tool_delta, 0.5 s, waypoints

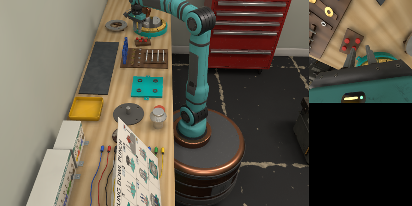R -104 974 1795, 0 100 1, -78 0 63, 31. Camera 1061, 1 67 74, 100 -1 0

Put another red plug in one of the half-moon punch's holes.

R513494531500501500500
